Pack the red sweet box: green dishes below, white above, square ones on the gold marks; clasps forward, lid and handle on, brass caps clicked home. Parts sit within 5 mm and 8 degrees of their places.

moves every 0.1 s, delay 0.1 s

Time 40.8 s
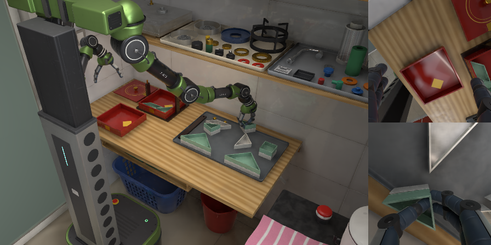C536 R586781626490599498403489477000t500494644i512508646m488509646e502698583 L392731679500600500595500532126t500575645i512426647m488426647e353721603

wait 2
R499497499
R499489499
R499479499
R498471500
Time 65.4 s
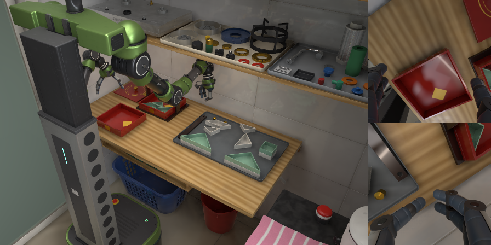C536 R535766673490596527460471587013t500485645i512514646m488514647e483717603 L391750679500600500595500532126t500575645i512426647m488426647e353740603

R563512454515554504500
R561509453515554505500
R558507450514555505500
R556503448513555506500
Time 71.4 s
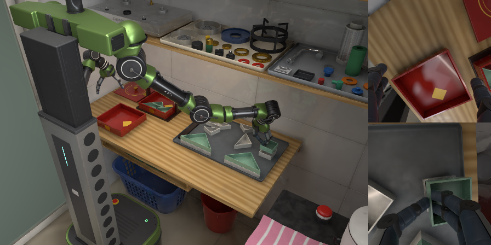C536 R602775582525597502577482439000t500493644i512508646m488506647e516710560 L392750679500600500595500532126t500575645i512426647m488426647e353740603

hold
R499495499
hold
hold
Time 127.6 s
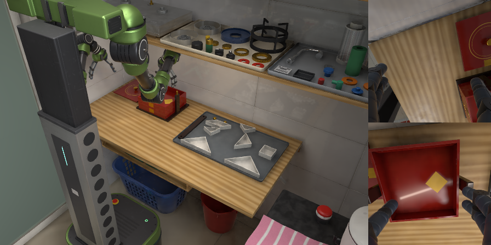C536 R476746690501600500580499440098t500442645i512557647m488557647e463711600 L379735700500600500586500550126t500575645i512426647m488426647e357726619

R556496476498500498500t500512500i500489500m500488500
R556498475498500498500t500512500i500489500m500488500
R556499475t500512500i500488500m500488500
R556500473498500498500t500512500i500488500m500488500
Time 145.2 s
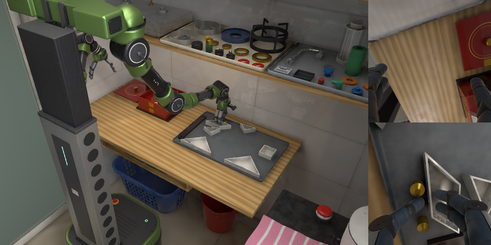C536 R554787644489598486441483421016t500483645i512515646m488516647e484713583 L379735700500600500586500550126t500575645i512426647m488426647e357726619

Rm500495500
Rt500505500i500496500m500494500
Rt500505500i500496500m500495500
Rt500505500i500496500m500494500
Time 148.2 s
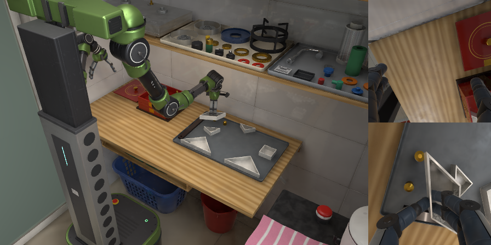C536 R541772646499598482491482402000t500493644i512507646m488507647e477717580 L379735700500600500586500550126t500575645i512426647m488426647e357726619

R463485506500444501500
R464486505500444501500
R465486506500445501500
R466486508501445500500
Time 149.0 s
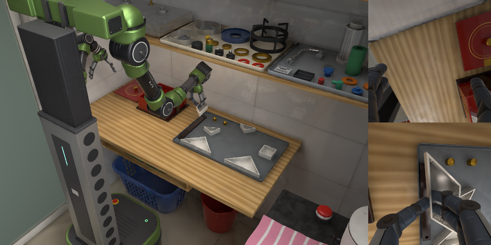C536 R520763654519598496588481456000t500493644i512507646m488507647e471718582 L379735700500600500586500550126t500575645i512426647m488426647e357726619

R484483544514450483500
R485483544514451481500
R485482540512451479500
R485482536510451477500
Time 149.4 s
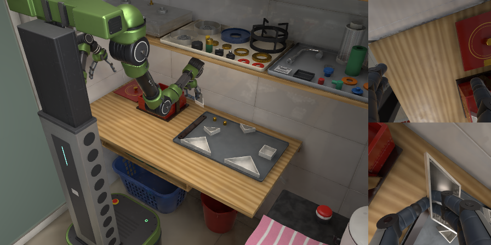C536 R516758668531592524594467504000t500493644i512507646m488507647e468718585 L379735700500600500586500550126t500575645i512426647m488426647e357726619

R484482531506451476500
R483483527504451475500
R481484522501451475500
R480486517498451475500
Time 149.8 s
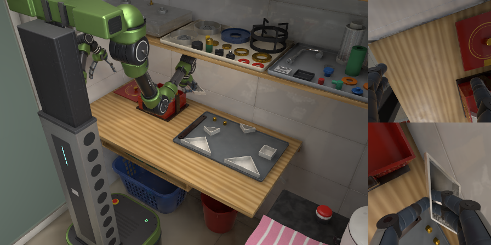C536 R512753679534581548569444546000t500493644i512507646m488507647e465718586 L379735700500600500586500550126t500575645i512426647m488426647e357726619

R478487512494451475500
R477489507492451475500
R475491502489451477500
R474492498486451478500t500522488i500481490m500479489
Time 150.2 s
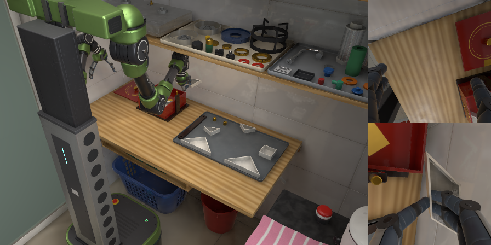C536 R505749685525575561519435573000t500493644i512507646m488507647e462718587 L379735700500600500586500550126t500575645i512426647m488426647e357726619

R471493493484452479500
R468494489482452480500
R465495485481451483500
R462495483479451485500
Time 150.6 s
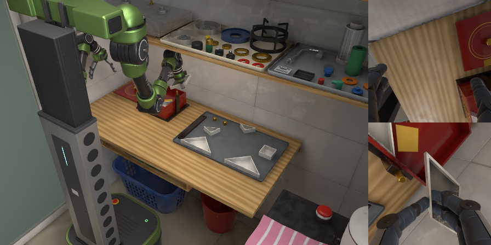C536 R496746684511581558463449578000t500493644i512507646m488506647e458719587 L379735700500600500586500550126t500575645i512426647m488426647e357726619

R458495480478451488500
R454497479477451490500
R452501477477451494500
R452507477476450497500
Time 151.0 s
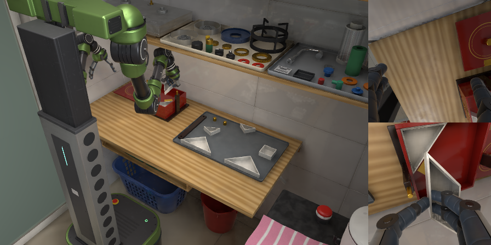C536 R483746679497592539421474555000t500493644i512507646m488506647e454719587 L379735700500600500586500550126t500575645i512426647m488426647e357726619

R459515480477450500500
R467521487480449502500
R474523500485448502500
R478522513491447501500
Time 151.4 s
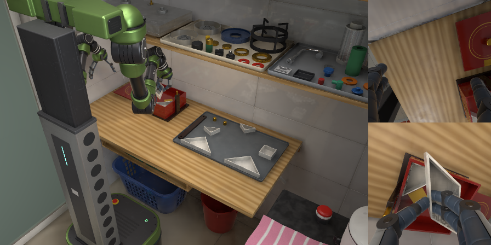C536 R469750672485598509402484510000t500493644i512507646m488506647e451719588 L379735700500600500586500550126t500575645i512426647m488426647e357726619

R478519522496446500500
R478517527499447500500
R478515527501451500500
R479513526501457500500 L500499498
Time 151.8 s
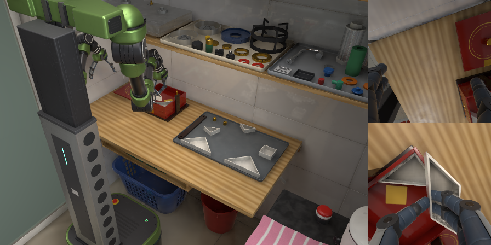C536 R462756678484598490412481456000t500493644i512507646m488506647e449718591 L379735700500600500586500550126t500575645i512426647m488426647e357726619

R481511523502466501500
R484509519501474501500
R489505513501484501500
hold
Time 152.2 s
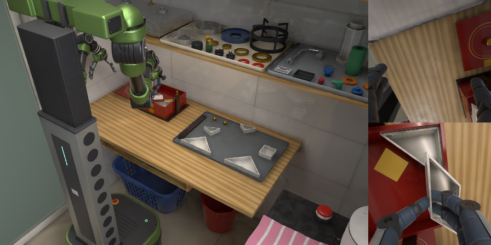C536 R456761686489598485438481424000t500493644i512507646m488506647e448716595 L379735700500600500586500550126t500575645i512426647m488426647e357726619

hold
hold
R500499499501500500500
hold
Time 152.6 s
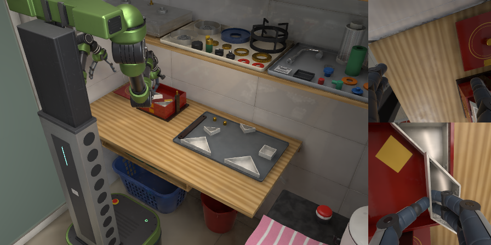C536 R454761688490598484444481420000t500493644i512507646m488506647e448715596 L379735700500600500586500550126t500575645i512426647m488426647e357726619

R500500499
R502503500
R504507500501499501500
R505513500
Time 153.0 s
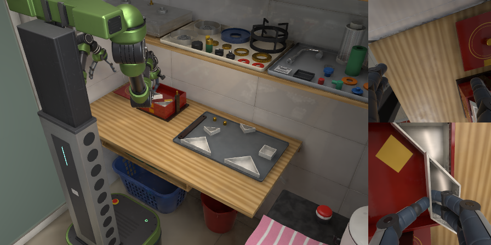C536 R454762688490598485444482419000t500493644i512507646m488506647e448715596 L379735700500600500586500550126t500575645i512426647m488426647e357726619

R503518500
R502521499
R501522499t500521488i500480489m500479488
R500519499
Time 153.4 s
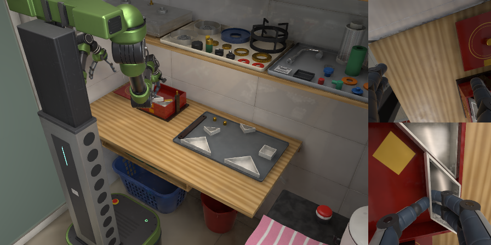C536 R455768688489598485444482419000t500493644i512507646m488506647e448715596 L379735700500600500586500550126t500575645i512426647m488426647e357726619

R499516498
R498510497
R496506495
hold
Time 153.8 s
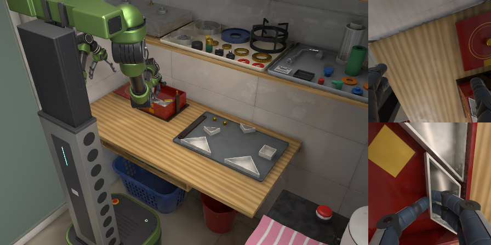C536 R455773688489598485444482419000t500493644i512507646m488506646e448716595 L379735700500600500586500550126t500575645i512426647m488426647e357726619

hold
R499500498
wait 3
Rt500517492i500485492m500484492
Rt500506498i500495498m500494498
Rt500499500i500501500m500501500
R500500499t500498500i500502500m500502500
Rt500497500i500503500m500503500
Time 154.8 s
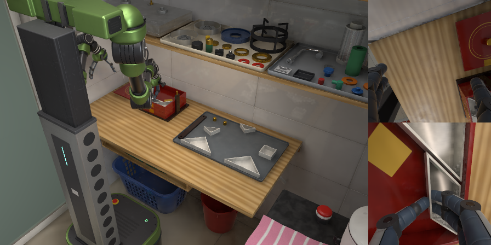C536 R454773687489598486444482419000t500492645i512508646m488507647e448716595 L379735700500600500586500550126t500575645i512426647m488426647e357726619

Rt500496500i500504500m500504500
Rt500493500i500506500m500507500
hold
Ri500503501
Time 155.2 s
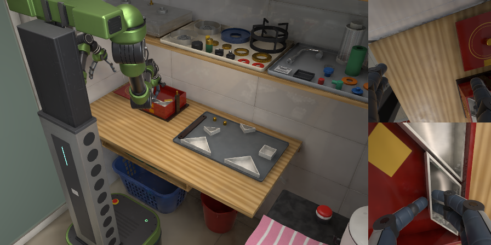C536 R454773687489598485444482419008t500487645i512512646m488511647e448716595 L379735700500600500586500550126t500575645i512426647m488426647e357726619

hold
R500497499
R500485499
R502471496
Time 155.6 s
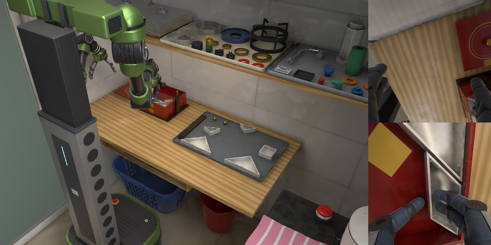C536 R454773687489598485444482419016t500483645i512515647m488515647e448716595 L379735700500600500586500550126t500575645i512426647m488426647e357726619

R513459484500503500500
R526454468500506500500
R540458452500508500500
R550465441500510499500
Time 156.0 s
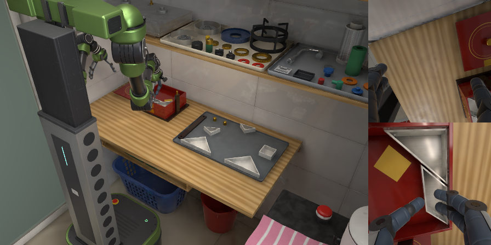C536 R458761682489598486442483421016t500483645i512515647m488515647e449717592 L379735700500600500586500550126t500575645i512426647m488426647e357726619

R558472437500511499500
R563478438500512499500
R569484441500513499500
R573489446500513499500
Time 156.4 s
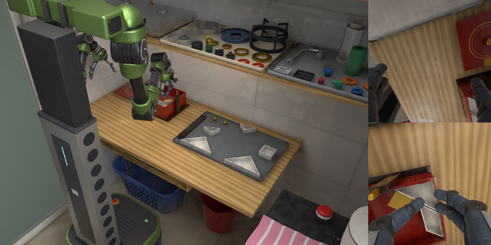C536 R476752663488599489432484428016t500483645i512515647m488515647e452722579 L379735700500600500586500550126t500575645i512426647m488426647e357726619

R578495452500513499500
R581500458500514498500
R584507464500514498500
R586512470500514498500
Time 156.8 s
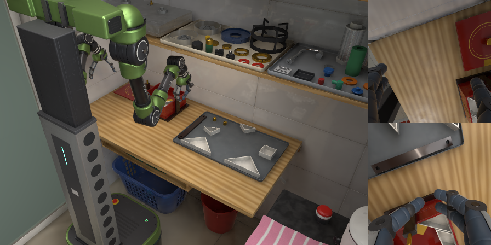C536 R500750648487599491422485439016t500483645i512515647m488515647e456724571 L379735700500600500586500550126t500575645i512426647m488426647e357726619

R587517477500514498500
R588520482501514498500
R588522485501514498500
R588524485501514497500
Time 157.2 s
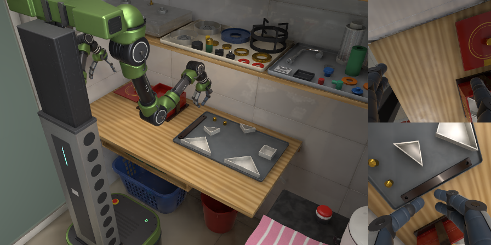C536 R527756641487599494414486451016t500483645i512515647m488516647e463722572 L379735700500600500586500550126t500575645i512426647m488426647e357726619

R588525485500514497500
R587525484500513497500
R586526482500513498500
R582526481501512498500
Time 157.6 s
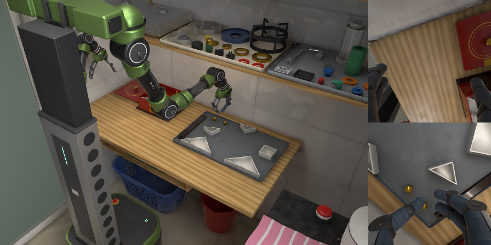C536 R554764636488599496407487464016t500483645i512515647m488516647e476718577 L379735700500600500586500550126t500575645i512426647m488426647e357726619

R575526479501510498500
R565524479501508498500
R552521480500506498500
R539517482500504498500
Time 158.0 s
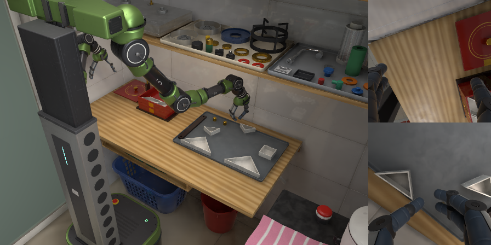C536 R577772629488599497404488474016t500483645i512515647m488516647e492710581 L380735700500600500586500550126t500575645i512426647m488426647e357726619

R524511487500503498500
hold
hold
hold
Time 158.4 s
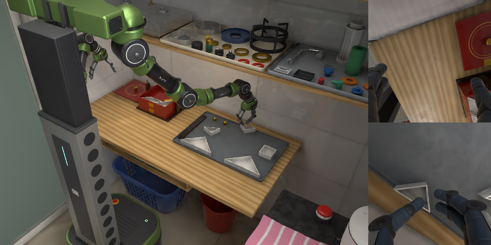C536 R585776625489599498403489477016t500483645i512515647m488516647e499704581 L380735700500600500586500550126t500575645i512426647m488426647e357726619

hold
R499512500
R500524500
R499532500
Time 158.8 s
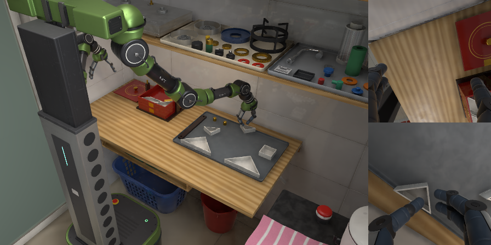C536 R585777625489599498403489478016t500483645i512515647m488516647e499704581 L379735700500600500586500550126t500575645i512426647m488426647e357726619

R499531499
R499521499
hold
R499503499
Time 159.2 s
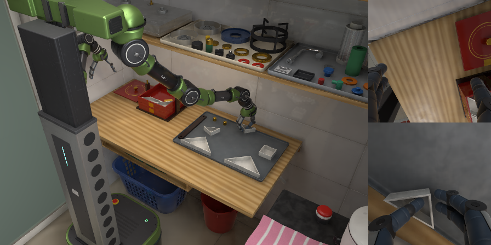C536 R586787625489599497403489478016t500483645i512515647m488516647e502701583 L380735700500600500586500550126t500575645i512426647m488426647e357726619

hold
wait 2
Rt500504501i500494500m500495500
R499499500
Rt500504501i500494500m500495500
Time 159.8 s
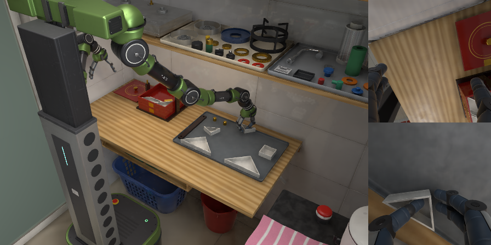C536 R586787625490599498403489478015t500484645i512515647m488515647e503701583 L379735700500600500586500550126t500575645i512426647m488426647e357726619

Rt500506500i500494500m500494500
Rt500506500i500494500m500494500
Rt500506500m500494500
Rt500505497i500496498m500497498
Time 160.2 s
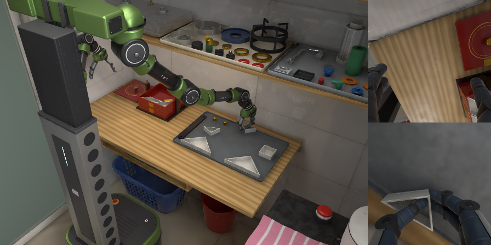C536 R586787625490599498403489478002t500490646i512508647m488508647e503701583 L379735700500600500586500550126t500575645i512426647m488426647e357726619

Rt500514492i500488494m500490495
Rt500523485i500481489m500483490
Rt500524485i500480489m500481490
Ri500480489
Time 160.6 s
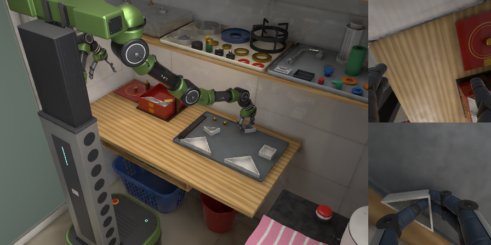C536 R586787625490599498403489478000t500492645i512506647m488507646e503701583 L380735700500600500586500550126t500575645i512426647m488426647e357726619

Rt500523487
R499493499
R499484499
R499475499
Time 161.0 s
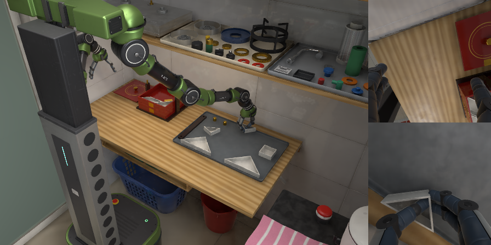C536 R586787625489599498403489478000t500493644i512506646m488506646e503701583 L379735700500600500586500550126t500575645i512426647m488426647e357726619

R499469499
R499471499
hold
hold
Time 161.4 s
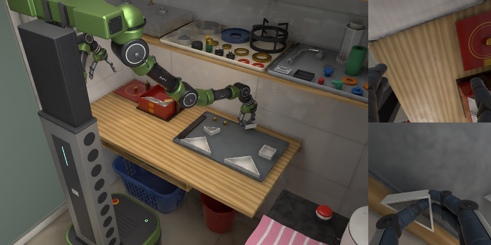C536 R586779625490599498403490478000t500493644i512506646m488506646e500704582 L379735700500600500586500550126t500575645i512426647m488426647e357726619

hold
hold
R499498500
hold
R492497503500503500500
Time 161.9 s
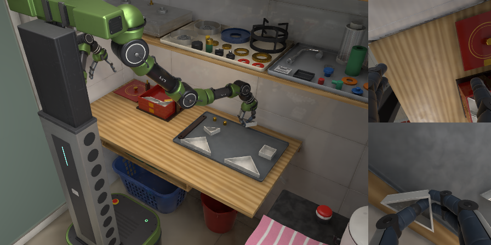C536 R586777625490599498403489478000t500493644i512506646m488506646e500704581 L380735700500600500586500550126t500575645i512426647m488426647e357726619

R481494509500510500500
R465491517500520500500
R450487525500532500500
R438485532500541500500
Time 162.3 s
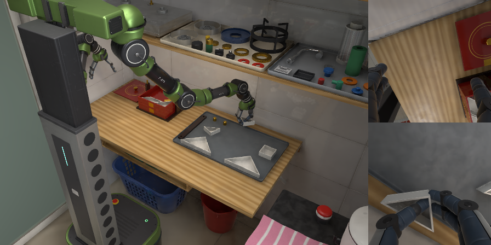C536 R581776628489599499402489486000t500493644i512506646m488506646e496706582 L380735700500600500586500550126t500575645i512426647m488426647e357726619

R433483535500548500500
R432483536499552501500
R433483535499554501500
R435484535500555501500
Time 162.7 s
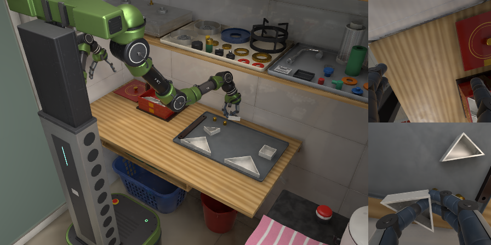C536 R564772637489599504404489526000t500493644i512506646m488506646e486711586 L379735700500600500586500550126t500575645i512426647m488426647e357726619

R437484535501555500500
R443484543505554499500t500522488i500479489m500481490
R452484554512551497500
R459484564519549496500
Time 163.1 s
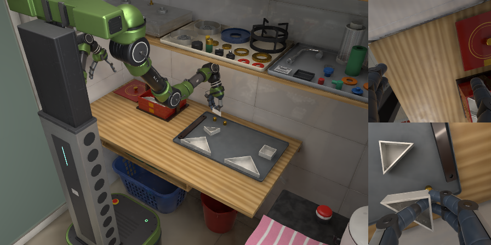C536 R542766651494599512441487579000t500493644i512506646m488506646e480711592 L379735700500600500586500550126t500575645i512426647m488426647e357726619

R464485569524547497500
R463486568525547500500
R461486563525547505500
R457486555523548509500
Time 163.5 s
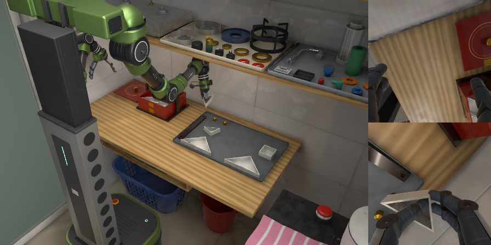C536 R531762673511594533487469594000t500492644i512506646m488506646e476708599 L379735700500600500586500550126t500575645i512426647m488426647e357726619

R453486546520549514500
R448487538515549518500
R443487530510549521500
R436487522505549523500
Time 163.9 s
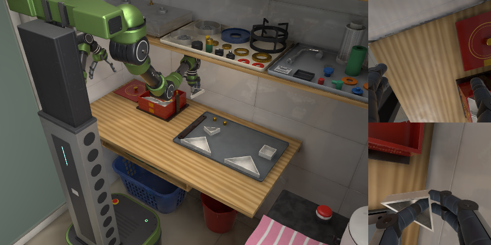C536 R518758690523587544538450578000t500492644i512506646m488506646e472707602 L379735700500600500586500550126t500575645i512426647m488426647e357726619

R429488514499548525500
R424492506492545524500
R421499496485541522500
R425506487481534517500
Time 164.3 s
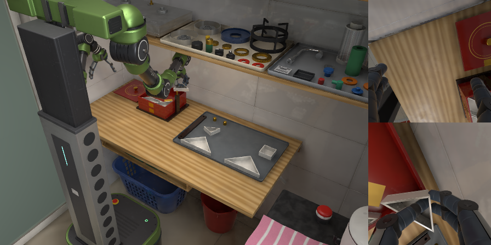C536 R497755697523591534582463544000t500492644i512506646m488506646e467707605 L379735700500600500586500550126t500575645i512426647m488426647e357726619

R434512479481527512500
R446516478484519507500
R456516483490512504500
R469513490
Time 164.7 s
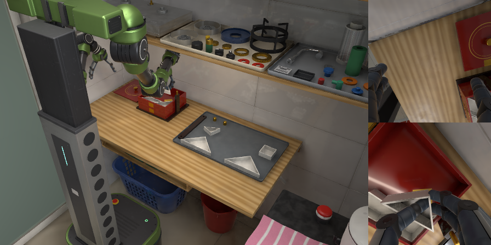C536 R475758692515598509597483519000t500492644i512506646m488506646e461707607 L379735700500600500586500550126t500575645i512426647m488426647e357726619

R481508495
R492504497499501501500
hold
hold
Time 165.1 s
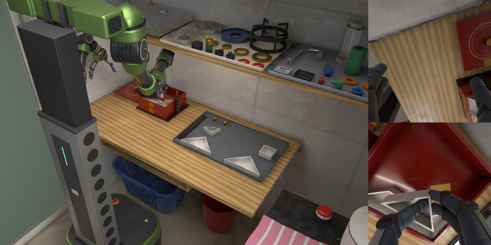C536 R467761690514599504598485515000t500492644i512506646m488506646e458709606 L379735700500600500586500550126t500575645i512426647m488426647e357726619

R500499499
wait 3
R501499498t500521488i500479488
hold
hold
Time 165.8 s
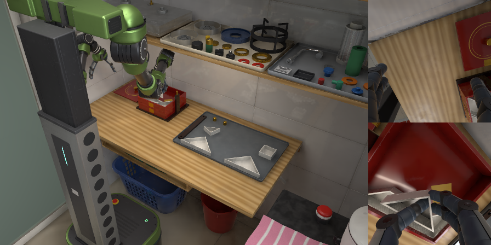C536 R467761690514599503598486514000t500492644i512506646m488506646e458708606 L379735700500600500586500550126t500575645i512426647m488426647e357726619

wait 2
R501502500501501501500
R502505501501502502500
R502512500
R501517500
